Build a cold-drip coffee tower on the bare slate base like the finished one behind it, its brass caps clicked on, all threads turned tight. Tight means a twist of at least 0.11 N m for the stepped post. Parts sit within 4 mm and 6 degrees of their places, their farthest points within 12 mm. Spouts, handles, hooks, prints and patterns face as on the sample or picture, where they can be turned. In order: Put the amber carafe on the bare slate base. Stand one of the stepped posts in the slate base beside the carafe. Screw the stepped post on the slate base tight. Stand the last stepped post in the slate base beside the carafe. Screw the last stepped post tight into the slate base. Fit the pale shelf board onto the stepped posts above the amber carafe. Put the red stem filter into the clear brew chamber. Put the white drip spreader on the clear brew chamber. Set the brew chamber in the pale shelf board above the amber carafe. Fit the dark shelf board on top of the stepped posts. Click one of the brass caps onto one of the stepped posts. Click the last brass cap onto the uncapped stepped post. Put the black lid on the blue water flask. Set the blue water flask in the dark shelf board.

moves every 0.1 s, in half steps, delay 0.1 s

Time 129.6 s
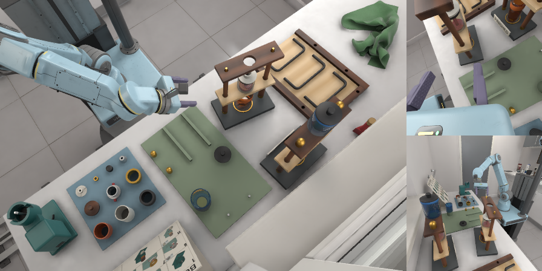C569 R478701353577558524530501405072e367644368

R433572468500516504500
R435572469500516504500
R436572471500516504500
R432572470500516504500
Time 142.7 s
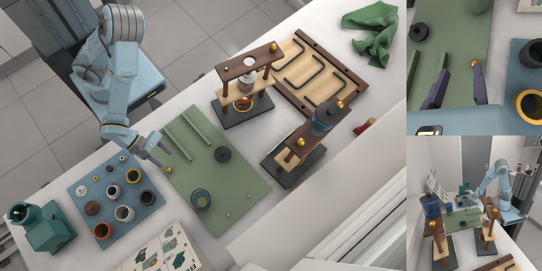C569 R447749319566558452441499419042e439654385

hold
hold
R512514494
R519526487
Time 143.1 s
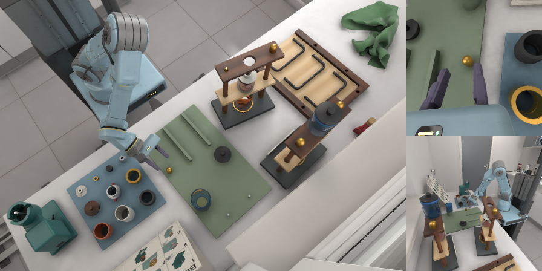C569 R445751318565558451440500420042e441656383

R521530484
R518526486
R517524488
R516522490
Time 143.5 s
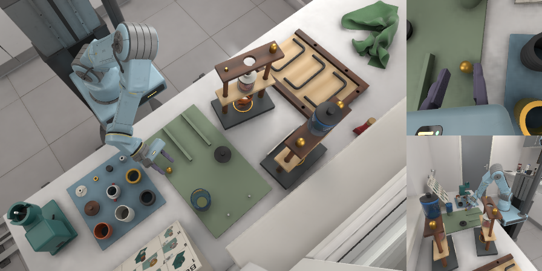C569 R449756316565558451440500420042e446662380

R512512497
R509504504
hold
R501500503
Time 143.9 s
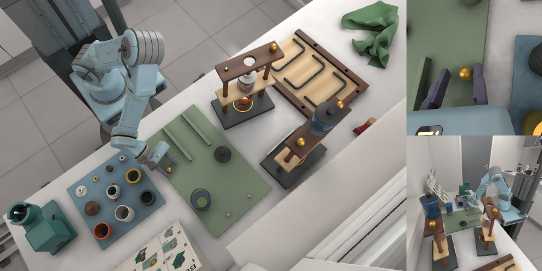C569 R452759315565558451440499420042e449665379

R499500502500500500460
R500500500500500500460
R500500500500500500460
hold
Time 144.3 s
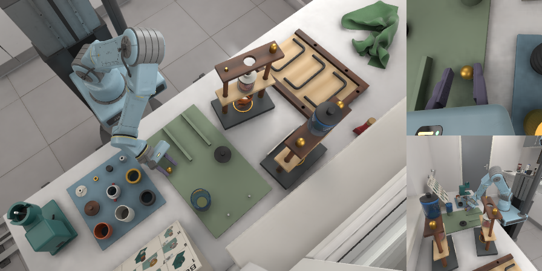C569 R452759315565558451440499420030e449665380

hold
hold
hold
hold
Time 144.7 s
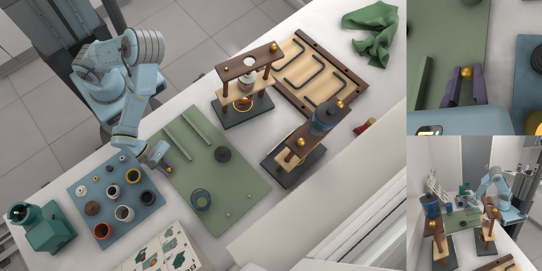C569 R452759315565558451440499420020e449665380

R500468500
R502436501
R508414511500496500500
R519406520500492500500
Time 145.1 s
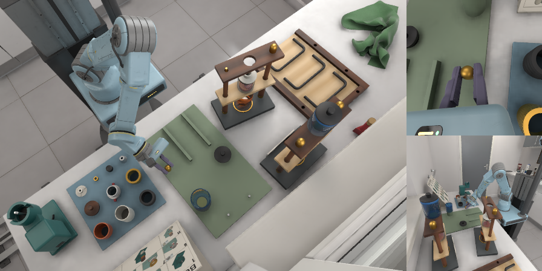C569 R453748316565558452441500419020e441655387

R533408538500486500500e427430574
R546416553500478500500e426440571
R554426559500474500500
R551428560500474500500
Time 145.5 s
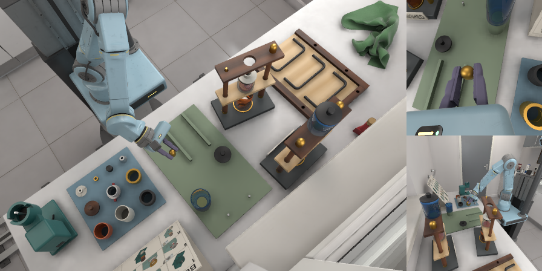C569 R462729326572558462453500412020e424641402

R552428563500474500500
R554428564500474500500
R554428564501474498500
R554430564501474498500
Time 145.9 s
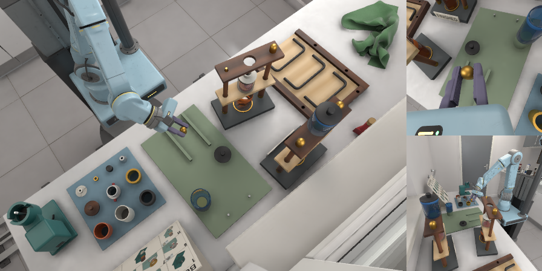C569 R473714340578558477471500404020e405633409

R552430563500474500500
R554426564500474500500
R552428563500474500500
R554428564500474500500
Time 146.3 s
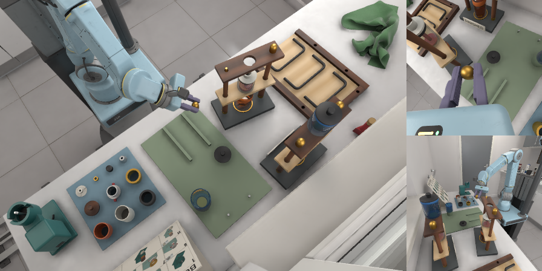C569 R484699354581558492491500400020e394631410

R554428564500474500500
R552430563502476501500
R548434561502476501500
R540444550500480500500
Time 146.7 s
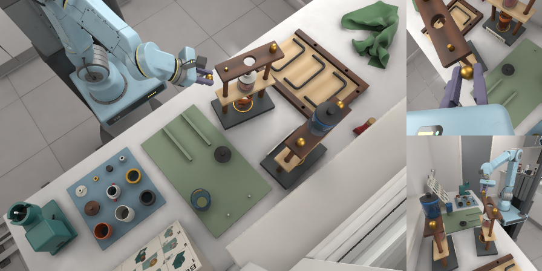C569 R494685366581559506507501400020e392631411

R524468529501488498500
R506490510501496498500
hold
R500500500
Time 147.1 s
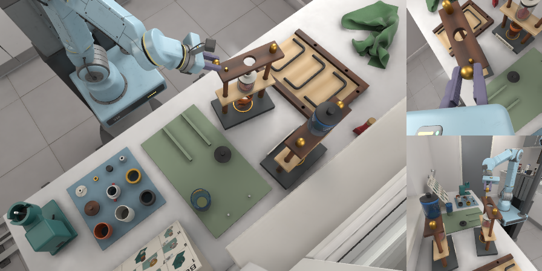C569 R499679371580558512515501401020e393631411

hold
hold
R515506501
R530510503
R538512505
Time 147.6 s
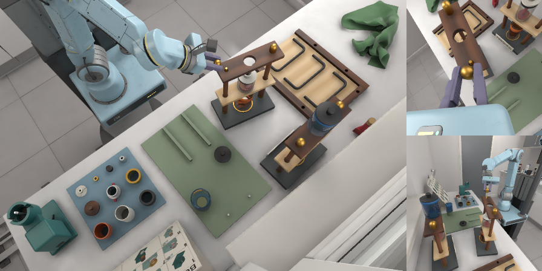C569 R501680371580559512515501401020e395631412

R531512504
R519514502
R506516501
R498516499
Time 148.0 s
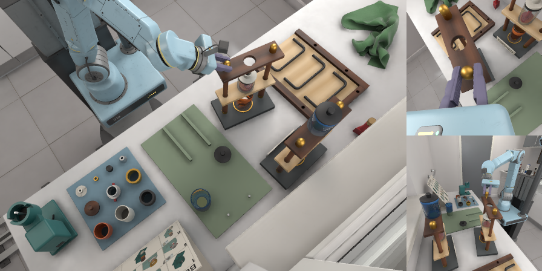C569 R506683372580559512514501401020e402633413

R500516500e510502507
R500510500
hold
hold
